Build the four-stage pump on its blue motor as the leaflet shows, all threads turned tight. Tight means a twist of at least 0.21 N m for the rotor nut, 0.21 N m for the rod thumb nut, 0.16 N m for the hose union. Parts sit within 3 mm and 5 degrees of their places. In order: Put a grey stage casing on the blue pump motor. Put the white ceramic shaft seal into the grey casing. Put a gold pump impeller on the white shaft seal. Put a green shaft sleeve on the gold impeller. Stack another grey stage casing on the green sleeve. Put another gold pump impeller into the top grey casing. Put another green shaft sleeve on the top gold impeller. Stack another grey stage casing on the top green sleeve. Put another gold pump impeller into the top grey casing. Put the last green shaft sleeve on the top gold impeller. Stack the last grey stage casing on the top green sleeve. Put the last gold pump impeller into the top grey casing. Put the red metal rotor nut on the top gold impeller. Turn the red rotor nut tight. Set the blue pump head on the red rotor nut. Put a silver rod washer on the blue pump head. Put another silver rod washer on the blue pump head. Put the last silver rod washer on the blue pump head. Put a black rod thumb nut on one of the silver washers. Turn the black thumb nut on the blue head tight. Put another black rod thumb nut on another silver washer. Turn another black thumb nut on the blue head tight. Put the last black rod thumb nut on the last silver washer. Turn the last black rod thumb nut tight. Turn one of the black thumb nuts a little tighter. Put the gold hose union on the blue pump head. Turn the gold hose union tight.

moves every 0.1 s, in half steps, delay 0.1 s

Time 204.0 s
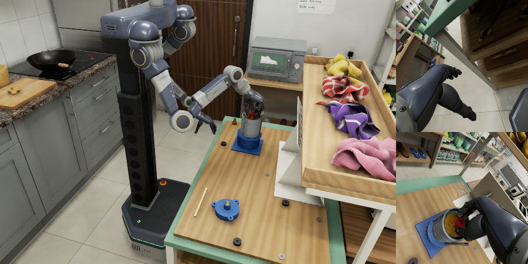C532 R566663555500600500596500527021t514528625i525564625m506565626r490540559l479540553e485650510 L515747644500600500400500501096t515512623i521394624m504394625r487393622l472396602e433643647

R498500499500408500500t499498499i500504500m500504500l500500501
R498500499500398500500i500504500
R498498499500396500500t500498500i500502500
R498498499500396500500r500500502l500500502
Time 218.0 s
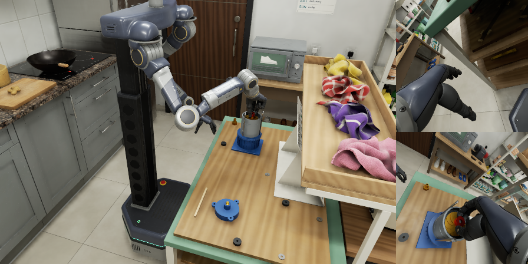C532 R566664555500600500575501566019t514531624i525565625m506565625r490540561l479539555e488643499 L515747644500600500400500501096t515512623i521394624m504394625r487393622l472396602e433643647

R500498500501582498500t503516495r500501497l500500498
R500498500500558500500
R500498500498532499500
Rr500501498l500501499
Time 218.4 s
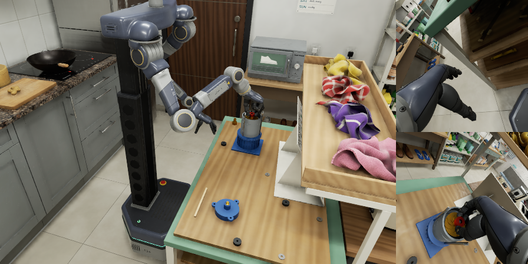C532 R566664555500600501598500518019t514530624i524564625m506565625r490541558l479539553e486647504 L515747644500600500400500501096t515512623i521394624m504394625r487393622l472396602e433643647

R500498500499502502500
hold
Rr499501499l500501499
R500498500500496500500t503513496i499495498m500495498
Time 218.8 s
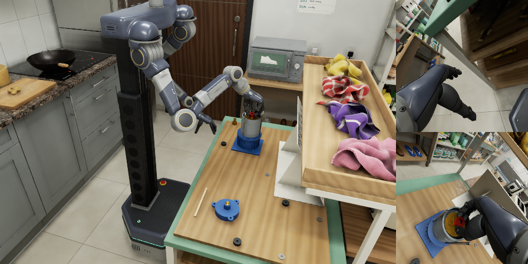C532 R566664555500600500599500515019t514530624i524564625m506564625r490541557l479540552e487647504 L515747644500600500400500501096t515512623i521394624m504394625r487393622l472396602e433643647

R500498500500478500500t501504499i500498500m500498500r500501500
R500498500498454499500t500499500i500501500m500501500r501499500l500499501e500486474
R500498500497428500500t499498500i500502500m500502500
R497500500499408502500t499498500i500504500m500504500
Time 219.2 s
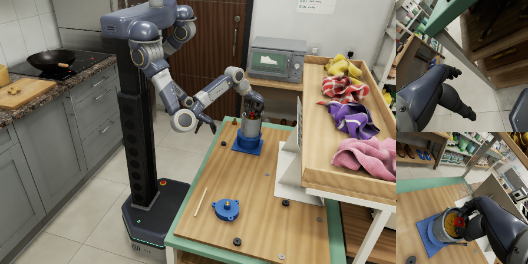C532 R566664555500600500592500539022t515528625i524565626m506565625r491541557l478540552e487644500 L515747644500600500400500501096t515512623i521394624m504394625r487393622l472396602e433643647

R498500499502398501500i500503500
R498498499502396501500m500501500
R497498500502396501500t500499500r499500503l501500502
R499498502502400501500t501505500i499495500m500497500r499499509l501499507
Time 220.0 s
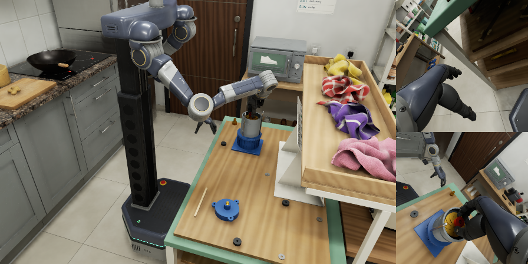C532 R567663555500600500491500600022t515529625i524566626m506565626r490540566l479539559e504628500 L515747644500600500400500501096t515512623i521394624m504394625r487393622l472396602e433643647

R496500499500570500500t501512497i499494498m500497498r500500498l500500499e451536475
R497500497500592500500t502519495i499492498m500495497r500500497l501500497
R497500500500602500500t504519494i498491497m500493496
R497498500500604497500i498489497m500492497r500500497l501501497
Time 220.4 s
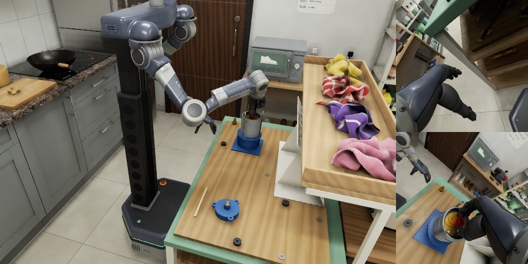C532 R566664555499600500545501589019t513531624i524565626m506564625r490540564l479539557e492637496 L515747644500600500400500501096t515512623i521394624m504394625r487393622l472396602e433643647

R497498503500602497500r500500497l501500497
R499498502500598500500m499492497
R499498502500582500500r500500497l500500498
R499498502500556500500t503514497i499492498m500495498
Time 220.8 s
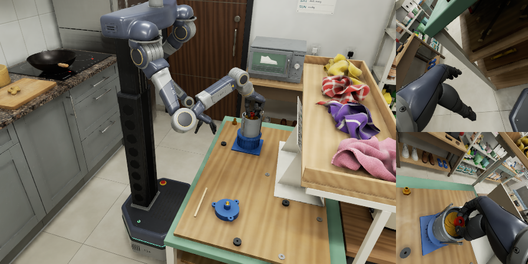C532 R566664555500600500594500535019t514530624i524564626m506563625r490540560l480539554e487645501 L515747644500600500400500501096t515512623i521394624m504394625r487393622l472396602e433643647

R499498502500510500500t501505499i500497499m500498499r500501500l500501500e506498499
R499498502498466499500t500499500i500501500m501501500r500500502l500500501e502488478
R499500502497430500500t500499499i500503500m500503500
R497500500499408502500t500498499i500504500m500504500
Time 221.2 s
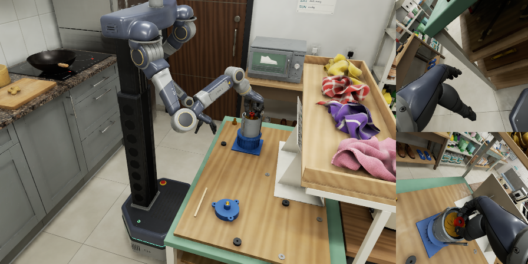C532 R566664555500600500592500538022t514528625i524566626m506564625r491540560l479540554e487643498 L515747644500600500400500502096t515512623i521394624m504394625r487393622l472396602e433643647

R498498499502398501500t500498500m500504500
R500498500503396500500l501500500
R499498502501398498500m500501500r500500501l501500501
R497498500500402500500t501505500i500494499m500496500r499500505l500500505
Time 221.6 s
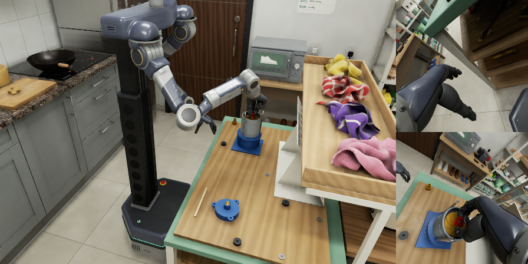C532 R566664555500600500540500591028t514526624i524569626m506569625r491540561l479539555e496634495 L515747644500600500400500501096t515512623i521394624m504394625r487393622l472396602e433643647

R497498500500418500500t501506500i500493500
R499498502501444498500t501506500m500495500
R497498500501490498500t500503499i499499499m500499499
R497498500500534500500t500510497i499497498m500497499r500501498l500500499e477514484
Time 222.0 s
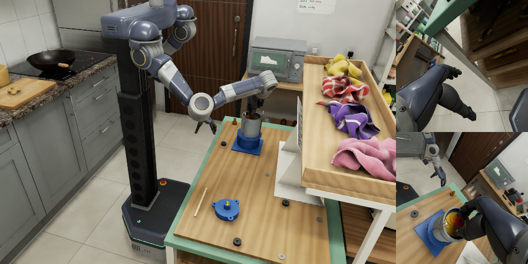C532 R566663555500600500491500600022t516528625i524564626m506565625r490540566l479539559e504628499 L515747644500600500400500501096t515512623i521394624m504394625r487393622l472396602e433643647

R498500499500570500500t500517494i498494497m500495497r500500497l501500497
R498500499500592500500t501518494i499492498m500493497
R497500500500602500500m499492497r500500497l501501497
R499498502500604500500t502516495r500500497
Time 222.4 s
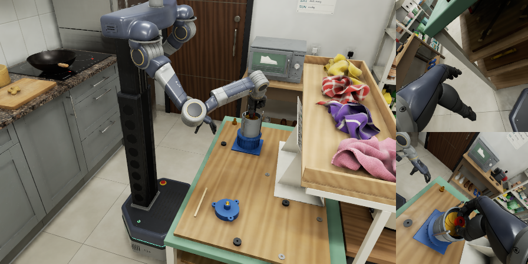C532 R566664555500600500545500589020t514531624i524565625m507566625r490540563l479539557e492637495 L515747644500600500400500501096t515512623i521394624m504394625r487393622l472396602e433643647

R499498502500604500500i498492498l500500498
R500498500500600500500r500500497l500500498
R500498500498582499500
R500498500498556499500t502512496i499494498m500495498e508508519
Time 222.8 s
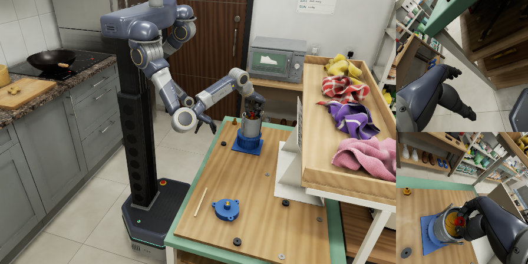C532 R566664555500600500594500535019t514530624i524564625m506565625r490540560l479540554e487644500 L515747644500600500400500501096t515512623i521394624m504394625r487393622l472396602e433643647

R500498500498510499500t500504499i500498500m500498500r500500501
R501498498500466500500t500499500i500501500m500501500l500500501
R498498499499430502500t500499500i500503500m500503500
R498500499499408502500t499499500i500503500m500504500
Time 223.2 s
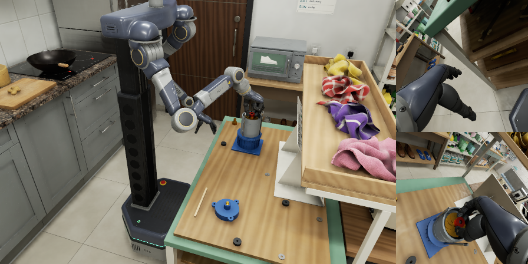C532 R566664555500600500592500538022t515528624i524565625m506565625r490540560l478540554e488642497 L515747644500600500400500501096t515512623i521394624m504394625r487393622l472396602e433643647

R500500497500398500500m500502500
R498500499500396500500i500501500m500499500
R497498500500396500500m500499500
R499496502502400501500t501505500m501497500r500500506l501499505
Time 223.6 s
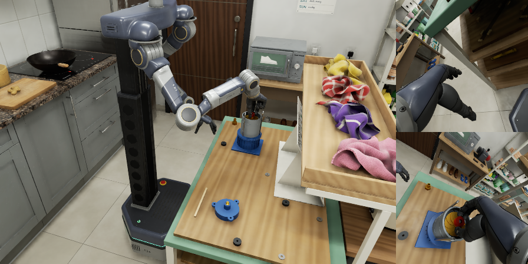C532 R566664555500600499541501591026t514527624i524567625m506567625r490540560l478540555e496633495 L515747644500600500400500501096t515512623i521394624m504394625r487393622l472396602e433643647

R499496502502418501500m501496500
R499498502501444498500t501505500
R497498500501490498500t500501499m500501500e507490501
R496498499500534500500t500508497i499496499m500498499r500500499l500500499
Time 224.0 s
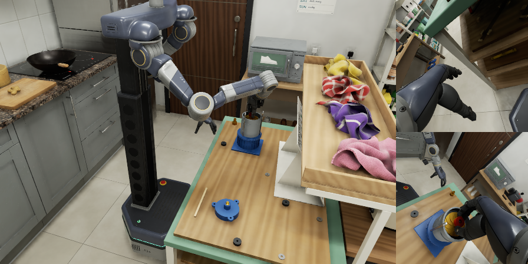C532 R567664555500600500490500600022t515529625i524568625m506565625r490540566l479539559e504626498 L515747644500600500400500501096t515512623i521394624m504394625r487393622l472396602e433643647

R496500499500570500500t501515495i499493498m500495498r500500497l500500497
R497500500500594500500t502518495i499492498m499493497l501500497
R496500502500602500500t504516495r500500497
R497498503500602500500r500500497l501501498
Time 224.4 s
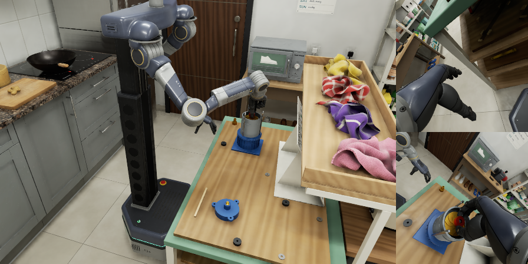C532 R566664555500600500545501589019t513532624i524566625m506565624r490540563l479539557e492636494 L515747644500600500400500501096t515512623i521394624m504394625r487393622l472396602e433643647

R497498503500604500500t504515496l500500498
R499498504500600497500r500500497l500500498e484530523
R500498503500582497500r500500497l500500498
R500498503500556497500t503512497i499495499m500496499r500500498
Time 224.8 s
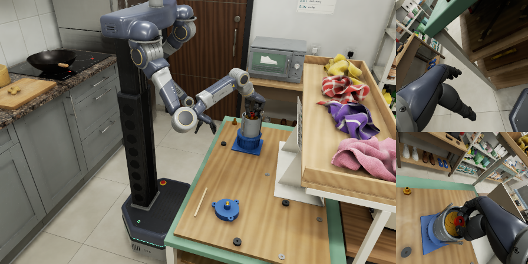C532 R566664555500600500593500536019t513531624i524566625m506564624r490540560l479539554e488642498 L515747644500600500400500501096t515512623i521394624m504394625r487393622l472396602e433643647

R500498503498512499500t501504499i500498500m500499500r500500501l500500501
R502498501498468499500t500499500i500501500m500501500
R502500501500430500500t500498500i500503500m500503500
R499500502499406502500
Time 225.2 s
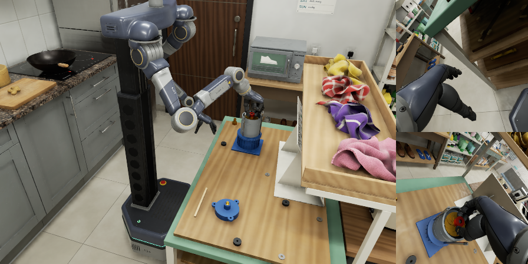C532 R566664555500600500592500538022t513529624i524566625m505565624r490540560l479540555e488641496 L515747644500600500400500501096t515512623i521394624m504394625r487393622l472396602e433643647

R498498499500398500500
R500498497501398498500i500498500
R500498500501396498500t500501499m500499500
R499496502500400500500t502505500i500497500m501497501r500500505l500499505
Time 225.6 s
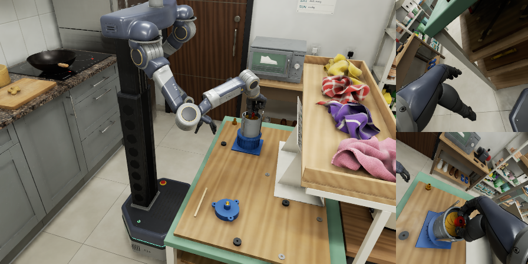C532 R566664555500600499541501591024t513528624i524568625m505567624r490540561l478540555e496632494 L515747644500600500400500501096t515512623i521394624m504394625r487393622l472396602e433643647

R499496502500418500500t502504500i500501500e558452524
R499498502500444500500t501501500i499500500m501500500
R497498500500490500500t500508497i499497499m500498498r500501500l501501499
R496498502500534500500t500515495i499493498m500495497r500500497l501501497
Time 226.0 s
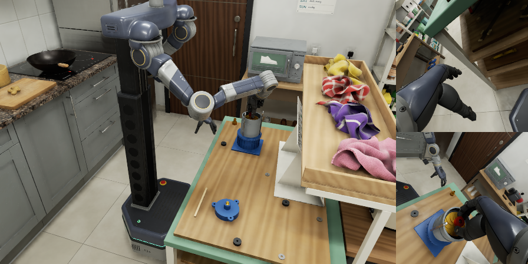C532 R567664555500600499490501600023t515528625i524567625m507566625r490540565l478539560e504626497 L515747644500600500400500501096t515512623i521394624m504394625r487393622l472396602e433643647

R496500499501570498500t501511497i500495499m500497499e450536470
R497500500501594498500t502511497m500496499r500500497l501500497
R497498500500602500500t503512497i499495499r500500497
R499498502500602500500t503513497i499494499m499494498l500500498
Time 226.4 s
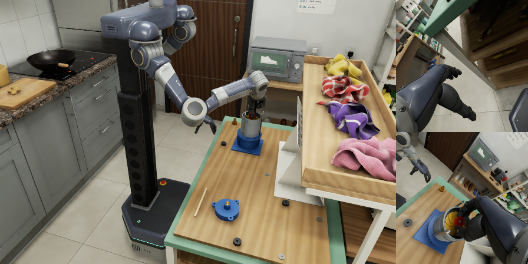C532 R566664555500600500545500589021t514530624i524566625m507566625r491540562l479539556e492634492 L515747644500600500400500501096t515512623i521394624m504394625r487393622l472396602e433643647

R499500502500604500500t503514496i499493498m499493497r500500497l500500498
R499498502500600500500l500500498
R500498503498582499500t503517495i499492498m500493498r500501497l500501498
R500498503500560497500l500501498
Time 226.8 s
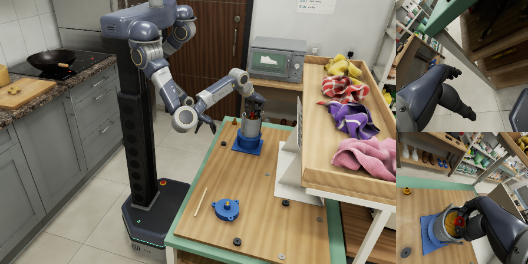C532 R566664555500600500594500535020t515530624i524565625m506565624r491540559l479539553e488641497 L515747644500600500400500501096t515512623i521394624m504394625r487393622l472396602e433643647

R500498500501532498500
R500498500500510500500r499501499l500501499
hold
hold
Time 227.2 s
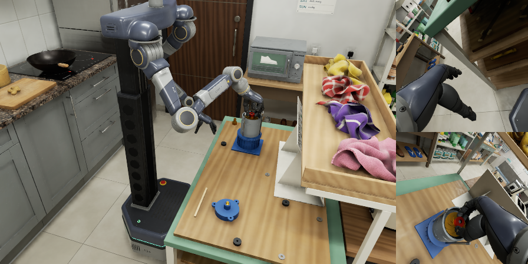C532 R566664555501600501599499515020t515529624i524564625m506564625r490541557l479541552e488643499 L515747644500600500400500501096t515512623i521394624m504394625r487393622l472396602e433643647

Rt502509498i499497499m500497499
R500498503499496502500t500501500i500501500m500500501r501500500
R500498503499478502500t500499500i500502500m500502500
R499500502499454502500t500498500i500503500m500503500e499484476
R498500499499428502500i500502500
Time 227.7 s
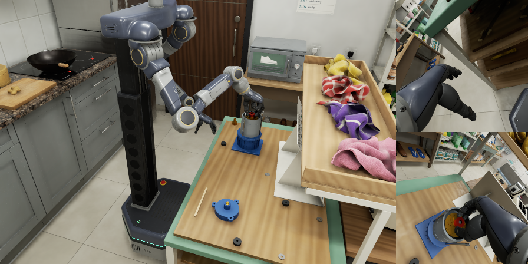C532 R566664555500600500596500527024t514527625i524566625m506566625r491541557l478541551e489641497 L515747644500600500400500501096t515512623i521394624m504394625r487393622l472396602e433643647

R500500497500408500500
R500500497500398500500
R498498499500396500500t500499500r499499504l500499501
R499498502502396501500i500501500l500498505
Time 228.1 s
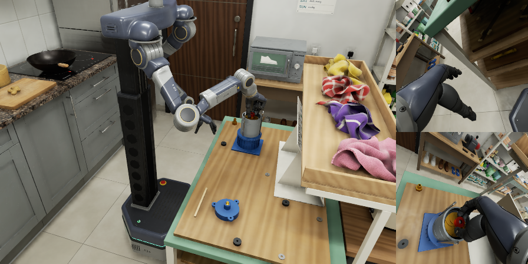C532 R566664555500600499557501582026t514526625i524567625m506568625r491541557l478541551e494633492 L515747644500600500400500501096t515512623i521394624m504394625r487393622l472396602e433643647

R499498502503402500500t501505500i500497500m500496500r499499509l500498508
R499496502501420498500m500495500
R497496500501444498500t500506500m500495500
R497498500500490500500t500503499i499500500m500499499e509488502
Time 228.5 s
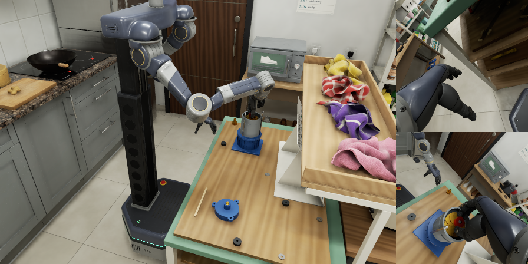C532 R567664555500600500495500600022t516528625i524565625m506565626r490540566l478539559e504625497 L515747644500600500400500501096t515512623i521394624m504394625r487393622l472396602e433643647

R497500500500534500500t499510497i499498499m500497498r500501498l501500499e477512481
R497500500498570499500t500517495i499495499m500494497r500500497l501500497
R497500500500592500500t501518494i499493498m499492497
R497498500500602500500i499493498r500500497l501501497
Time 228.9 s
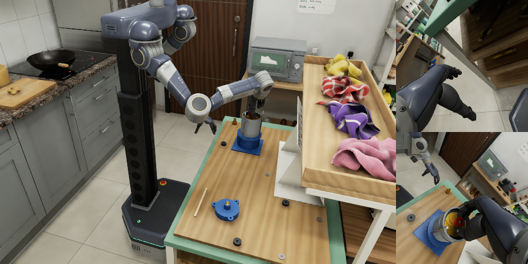C532 R566664555500600499518501598021t514529624i524565625m506565625r490540565l479539558e499628494 L515747644500600500400500501096t515512623i521394624m504394625r487393622l472396602e433643647

R499498502500604500500t503517495i499492498r500500497
R499498502501602498500t503516495m500492497l501501498
R499498502501598498500r500500497l500500498e488528521
R500498503500582500500
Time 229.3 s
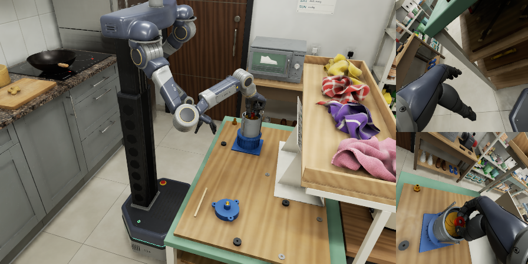C532 R566664555500600500586500550019t514530624i524565625m506564625r490540561l479540555e488639494 L515747644500600500400500501096t515512623i521394624m504394625r487393622l472396602e433643647

R500498503498556499500t503512496i499494498m500495498
R500498500498512499500t501505499i500498500m500498500r500500501
R500498500499466502500t501500500i500501500m500501500l501500501
R499498502499430502500t500499500i500503500m500503500
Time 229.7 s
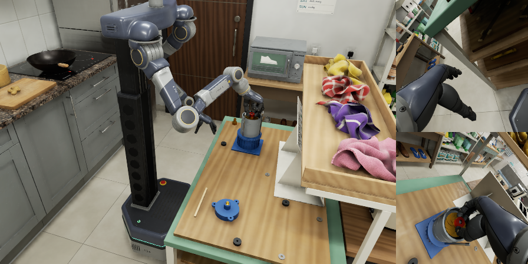C532 R566664555501600500597499523020t513529624i524564625m506563625r490540559l479540554e489641496 L515747644500600500400500502096t515512623i521394624m504394625r487393622l472396602e433643647

R499500502499408502500t500499500i500504500m500504500
R498500499500398500500i500502500m500502500
R500498497500396500500
R498498499502398501500
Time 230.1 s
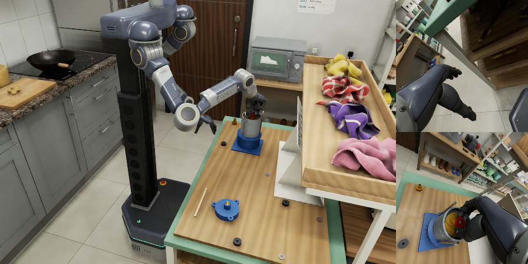C532 R566664555500600499557501582026t514527624i524568625m506567625r490540561l479540555e494632491 L515747644500600500400500501096t515512623i521394624m504394625r487393622l472396602e433643647

R499498502502400501500t501505500i499497500m501497500r500500505l500499505
R497498503501418498500t501506500i499496500m501496500e555456527
R497496503501444498500t501501500m501496500
R497498500500490500500i500501500m500496500
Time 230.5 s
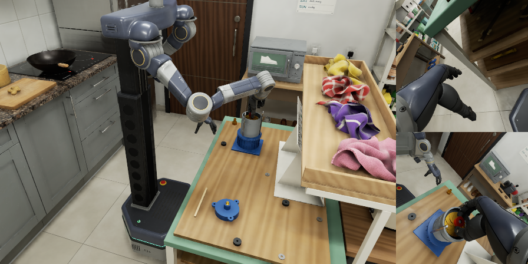C532 R567664555500600500495500600022t515528625i524566625m506564625r490540565l479539559e505623496 L515747644500600500400500501096t515512623i521394624m504394625r487393622l472396602e433643647

R497500500500534500500t500507498i500498499m500499499
R496500499500570500500t501515497i499496499m499497499r500501498l500501498
R496500499500594500500t502520494i499492498m499494497r500500497l501500497
R496498502500600500500t504519494l501500497e446534474
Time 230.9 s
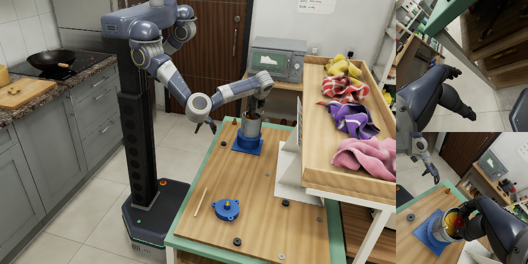C532 R567664555500600500527501596020t513530624i524565625m506564625r490541565l479539558e496630492 L515747644500600500400500501096t515512623i521394624m504394625r487393622l472396602e433643647

R497498503500600500500i499491498m500492497r500500497l501500497
R497498503500598500500r500500497
R497498503500598497500t504517495l500500498
R499498504500584497500r500500497l500500498
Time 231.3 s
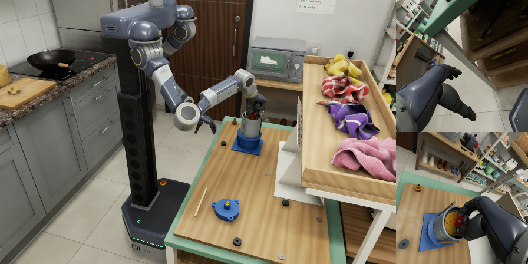C532 R566664555499600500585501553019t514531624i524565625m506563625r490540561l479539555e489637492 L515747644500600500400500501096t515512623i521394624m504394625r487393622l472396602e433643647

R499498504500562497500t504515496i499493498m500494498
R499498504498520499500t502507498i500497499m500498499r500500499l501500500
R499498504500474500500t501500500i500501500m500501500r500500502l500500501
R500498503500438500500t500499500i500502500m500502500r500500502
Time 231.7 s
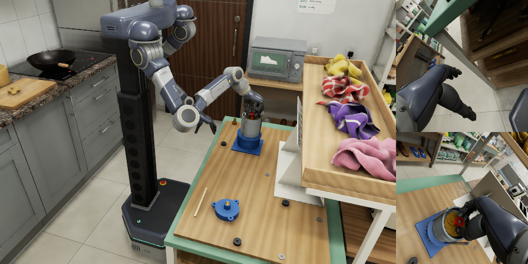C532 R566664555500600500598500521019t513530624i524565625m506563625r491540559l479539553e490639495 L515747644500600500400500502096t515512623i521394624m504394625r487393622l472396602e433643647

R499498502500414500500t500498500i500504500m500503500l500500501
R498498499500404500500m500503500
R498498499500402500500i500501500
R499498502500400500500t500499500
